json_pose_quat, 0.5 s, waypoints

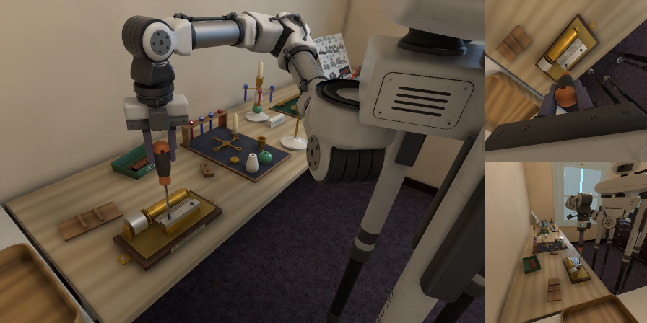R 583 29 1035, 0 1 -100, -78 -62 -1, 31. Base. Camera 277 458 1348, 25 -81 -54, -95 -32 5
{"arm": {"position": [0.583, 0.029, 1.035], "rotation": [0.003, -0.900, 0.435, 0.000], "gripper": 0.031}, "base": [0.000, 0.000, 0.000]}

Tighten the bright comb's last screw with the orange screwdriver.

{"arm": {"position": [0.584, 0.029, 1.039], "rotation": [0.005, -0.752, 0.659, -0.003], "gripper": 0.000}}
